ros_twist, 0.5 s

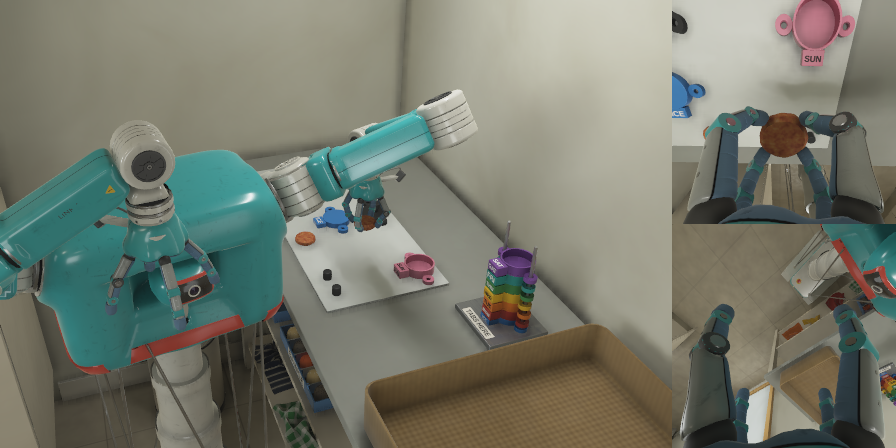R 346 -78 1313, 0 0 -100, 0 100 0, 126, tips 0 -73 123, 72 0 123, 0 72 123, -72 0 123. L -92 510 1013, 0 0 -100, 79 62 0, 49, tips 0 31 122, 31 0 123, 0 -32 123, -31 0 123. Base. Camera 1149 -239 1925, -74 40 -54, 47 88 0

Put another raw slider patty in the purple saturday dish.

right_twist: {linear: {x: 0.001, y: 0.000, z: 0.000}, angular: {x: 0.00, y: 0.00, z: 0.00}}
right_gripper: {position: 0.126}
right_thumb: {thumb_x: 0.000, thumb_y: 0.000, thumb_z: 0.000}
right_index: {index_x: 0.000, index_y: 0.000, index_z: 0.000}
right_middle: {middle_x: 0.000, middle_y: 0.000, middle_z: 0.000}
right_ring: {ring_x: 0.000, ring_y: 0.000, ring_z: 0.000}
left_twist: {linear: {x: 0.169, y: 0.120, z: 0.111}, angular: {x: 0.00, y: 0.01, z: -0.02}}
left_gripper: {position: 0.034}
left_thumb: {thumb_x: 0.000, thumb_y: 0.000, thumb_z: 0.000}
left_index: {index_x: 0.000, index_y: 0.000, index_z: 0.000}
left_middle: {middle_x: 0.000, middle_y: 0.000, middle_z: 0.000}
left_ring: {ring_x: 0.000, ring_y: 0.000, ring_z: 0.000}
cmd_vel: {linear: {x: 0.000, y: 0.000}, angular: {z: 0.000}}
